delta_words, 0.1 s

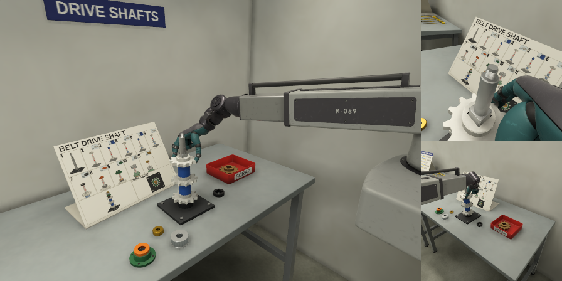R -98 361 850, -15 92 -37, -92 1 40, 73, tips 15 3 122, 24 89 123, 6 94 123, -8 28 65, -17 31 57. Base. Camera 560, 0 33 94, 100 1 0

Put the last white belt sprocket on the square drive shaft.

R right 0 tipaway 0 open 1t500500500i500501500m500500500r500500499l500500499 B500500500
